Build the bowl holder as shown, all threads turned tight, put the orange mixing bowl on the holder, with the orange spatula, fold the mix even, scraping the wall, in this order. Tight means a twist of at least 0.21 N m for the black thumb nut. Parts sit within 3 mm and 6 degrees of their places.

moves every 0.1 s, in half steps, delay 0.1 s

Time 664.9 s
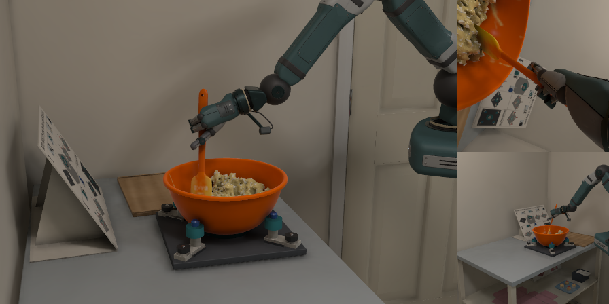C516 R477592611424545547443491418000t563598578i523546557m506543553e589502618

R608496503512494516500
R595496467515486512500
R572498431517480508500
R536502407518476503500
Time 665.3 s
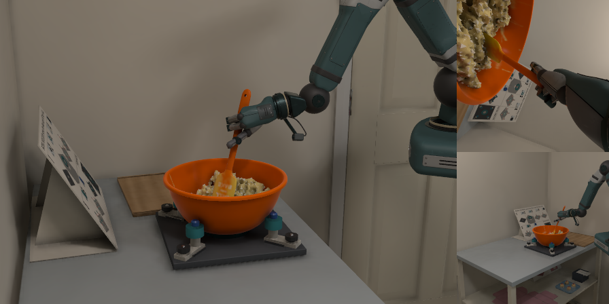C516 R497590608417533545449488415000t563598578i523547557m506543552e597496618

R501504393517476497500t501498502
R469506394512478493500
R448506405505484490500
R430506433502492492500
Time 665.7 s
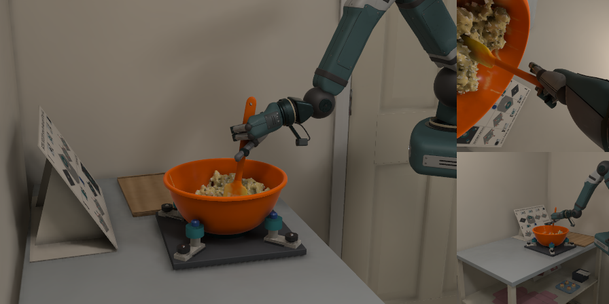C516 R496590588411530535463497407000t564596580i523546556m506544553e598497612

R420504463500498496500
R430502509499506498500
R453500546497510499500
R494494570498512501500
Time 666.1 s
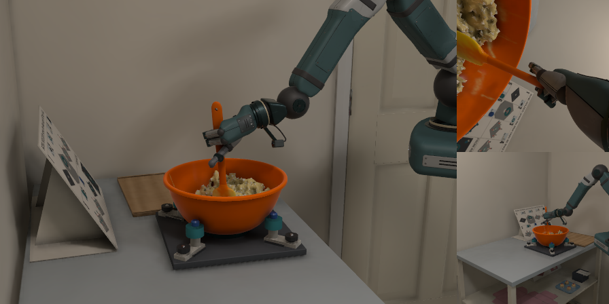C516 R481592585413533536462499408000t565596580i523546556m505545554e591502609

R529486576499512503500
R547464567499510503500
R547442560498510501500i500501499m500502499
R533426560496510500500
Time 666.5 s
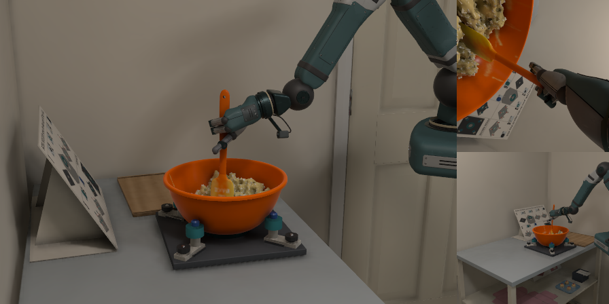C516 R486587599415533542455497411000t564596579i523546556m506545553e595498614

R517422565493514500500i500503498m499503499
R490440575494516499500
R468462584496518498500
R454484588497518495500m500503499
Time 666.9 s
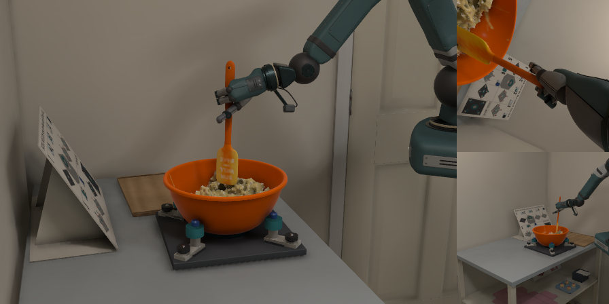C516 R487572615421536550445493417000t565596579i523546556m505545553e607491621

R455496582496518493500
R473500555
R490498522
hold
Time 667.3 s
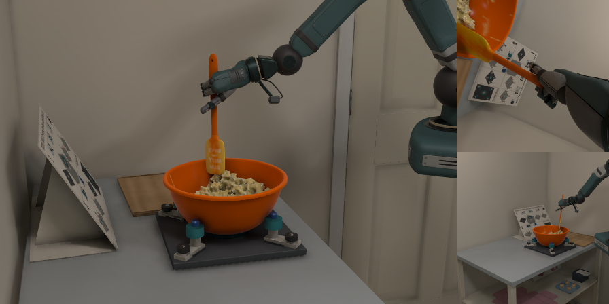C516 R481572626426539555438493422000t564596579i523546556m505545553e604492624

hold
hold
R499500503
R499500503
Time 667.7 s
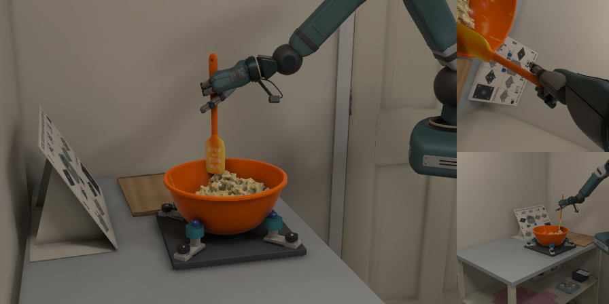C516 R481572626426539555438493422000t564596579i523546556m505545553e604492624

R499500506
hold
hold
hold
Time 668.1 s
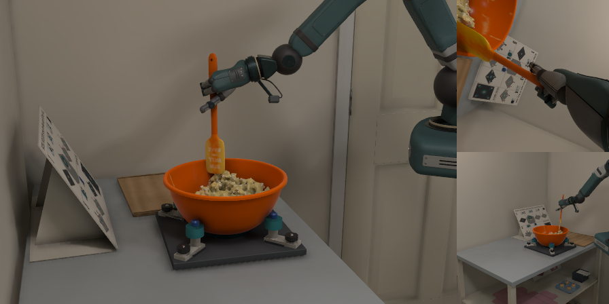C516 R481572627426539555438493422000t564596579i523546556m505545553e604492624

R499500503
hold
hold
hold
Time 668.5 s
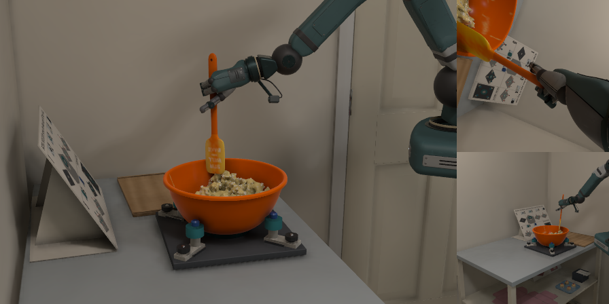C516 R481572627426539555438493422000t564596579i523546556m505545553e603492624

R499500503501500502500
hold
hold
hold
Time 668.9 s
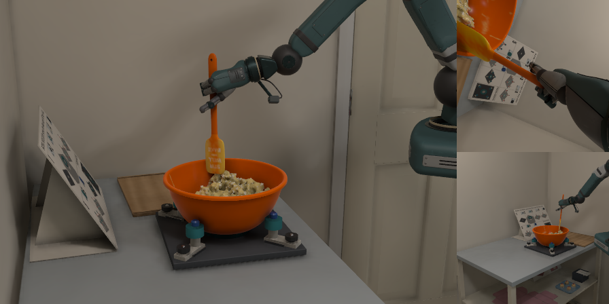C516 R481572627426539555438492422000t564596579i523546556m505545553e603492624

hold
hold
hold
R499536524488508496500
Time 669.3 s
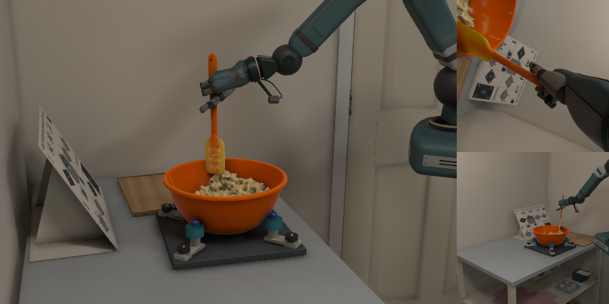C516 R481572627426539555438493422000t564596579i523546556m505545553e603492624

R498574542477516493500
R497592530477514493500
R502586499485506495500
R510560451501492502500
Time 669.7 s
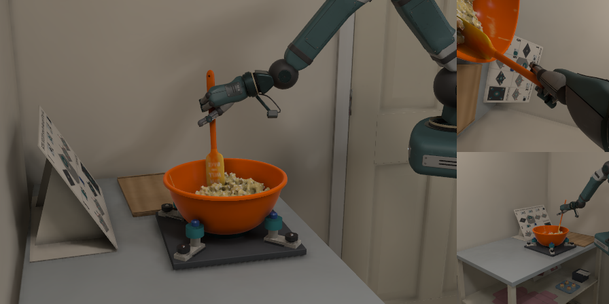C516 R481586632432550554432484429000t564597579i523546556m505545553e597496625

R514532413516480507500
R515516392522474510500
R515508389520474509500
R515504392513476506500
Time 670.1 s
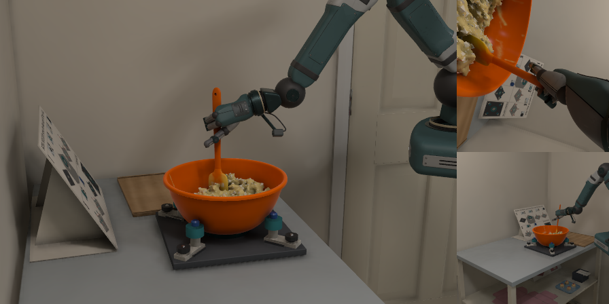C516 R483592614423543548443488419000t564596580i523546556m505545553e592500620

R515496396508480505500
R515476418498486501500
R511452441490492499500t498501500
R507426465t496502499
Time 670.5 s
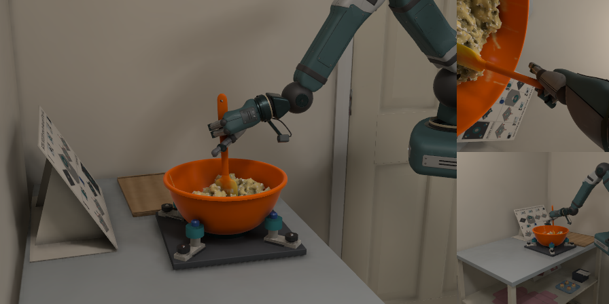C516 R486588595417540539454490412000t564596580i522545555m505545553e596498614

R508414486
R526432515500502500500t500500499
R545458542504504502500t503498501
R559478560507506503500
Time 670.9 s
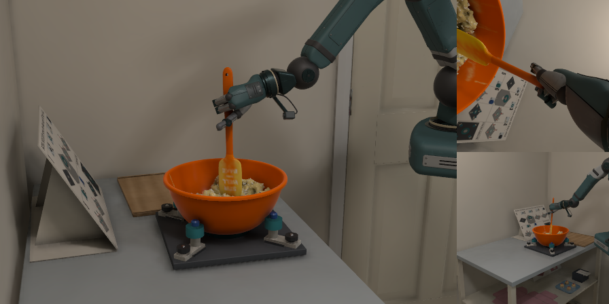C516 R489575595417540539454489412000t561597579i523546556m505545553e604492615

R562486565509508504500
R564488568509508504500
R564492568508510505500
R560510566503512508500
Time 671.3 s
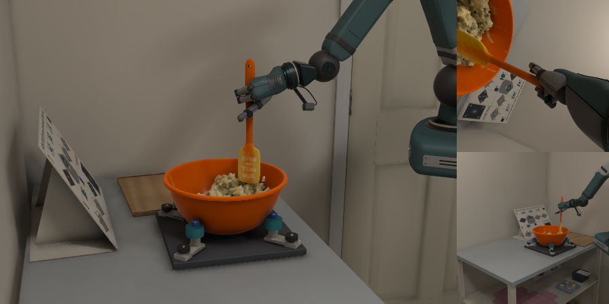C516 R503572608418535545450493414000t564596580i523546556m505545553e616487620

R556532559497512511500
R535560542491510513500
R513578520490506514500
R478576488494498509500
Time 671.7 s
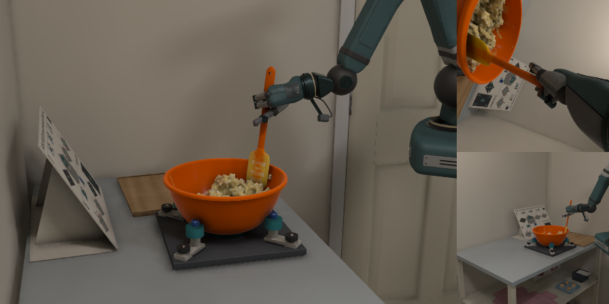C516 R512580618418530549445485418000t564596580i523546556m505545553e616487622

R449558456499492503500
R433538434505488497500
R425522425508486495500
R422512421508486495500
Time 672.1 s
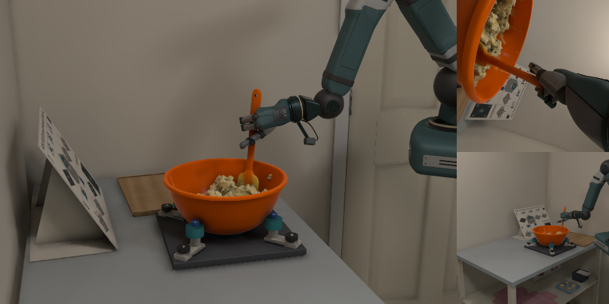C516 R501590609415529544450485415000t564595580i523546556m505545553e599495618

R428504422507488496500
R442484437501490502500
R460456454495494508500
R478428472494496509500
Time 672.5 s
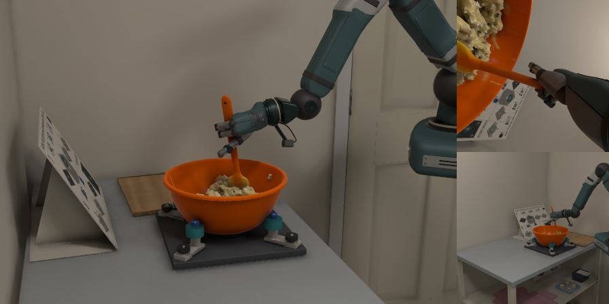C516 R488589595413529539457489411000t565595580i522546555m505546555e594500613

R489416490494500506500
R505432523496504500500
R516458556498510497500
R524480577501512494500
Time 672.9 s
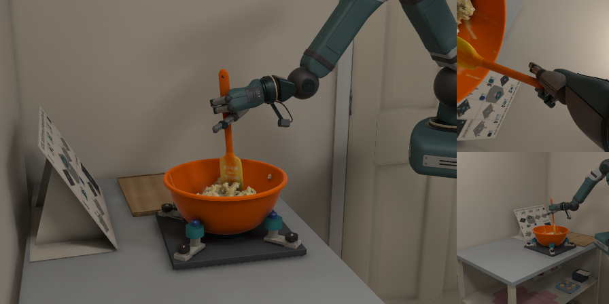C516 R487574596412529539456486411000t564595580i522546555m505545555e601495615

R525492586503514493500
R527496589502516492500
R528498591502516492500
R528498591502516492500
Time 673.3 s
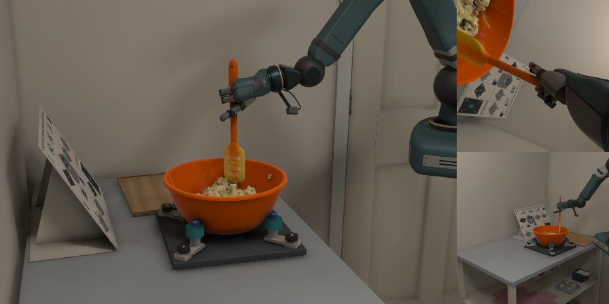C516 R492573613418532548447490416000t564595580i523546556m505545554e608490620

R526504590499518494500
R524534579487518499500
R520564563479518504500
R506580525482510504500
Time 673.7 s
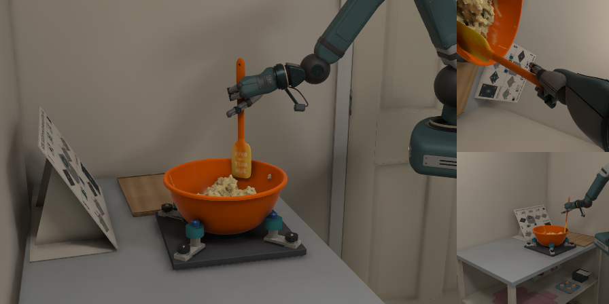C516 R499579631426538556436484425000t564596579i523546556m505545553e608490625

R491574482489498502500
R479556440501488502500
R471534412510480501500
R466518396514476500500
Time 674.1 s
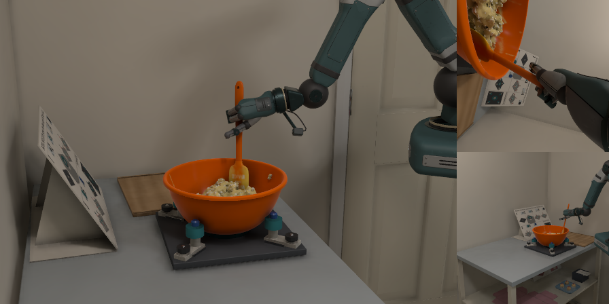C516 R496590623424539551439481423000t564596579i523546556m505545553e599495623

R465510392514476500500
R468504395510478501500
R472494402504482502500
R478472424498488504500
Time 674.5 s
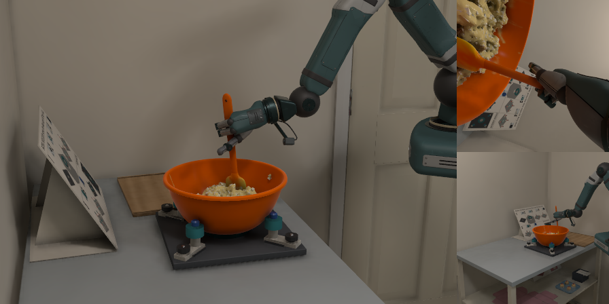C516 R488592600416535541453488413000t565595580i522546555m505545554e593500615

R487446449493492504500
R494422471492496503500
R498414485
R500442496
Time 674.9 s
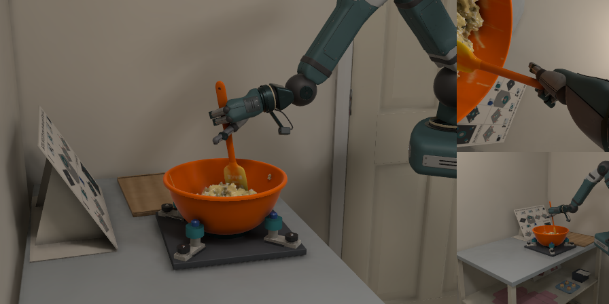C516 R486580592414534537456486411000t564595580i522546555m505546555e598497614

R500478500
hold
hold
hold
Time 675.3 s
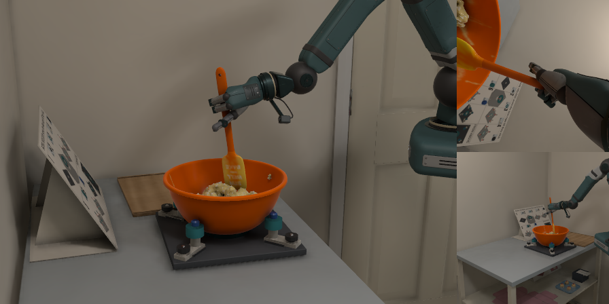C516 R486575592414535537456485411000t564596580i522546555m505545555e602494614

hold
hold
hold
hold
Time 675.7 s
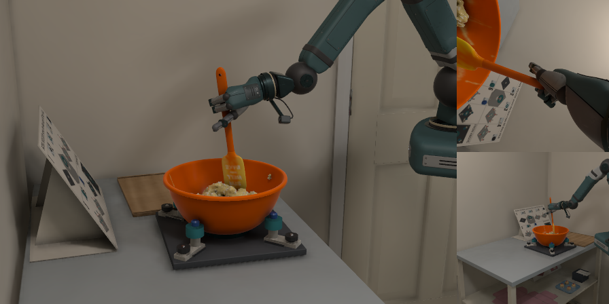C516 R486575592414535537456485411000t564596580i522546555m505545555e602494614

hold
hold
hold
hold
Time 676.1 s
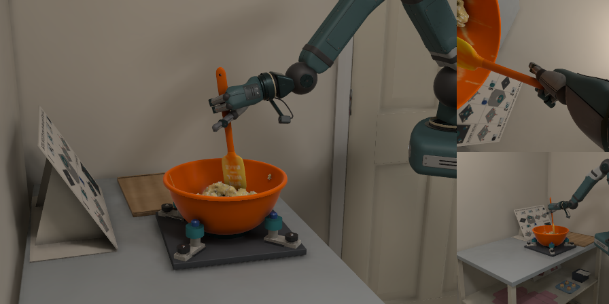C516 R486575592414535537456485411000t564596580i522546555m505545555e602494614

hold
hold
hold
hold
